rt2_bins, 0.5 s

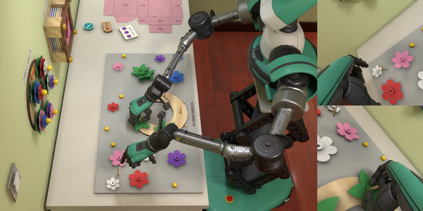R 551 74 25, 0 1 -100, 94 35 0, 6, tips 17 31 107, 18 59 108, 6 44 69, -10 41 61, -21 40 55. L 553 348 145, 0 1 -100, -100 -1 0, 72, tips 15 12 123, 15 -105 124, 6 -44 75, -10 -40 66, -21 -39 60. Base. Camera 521 1194 1491, -3 -64 -77, -100 1 2

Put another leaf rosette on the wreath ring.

0 128 128 124 128 128 130 244 128 127 128 128 128 128 128 128 128 128 128 128 128 128 128 128 128 128 128 128 128 65 128 128 128 128 128 128 128 128 128 128 128 128 128 128 128 128 128 128
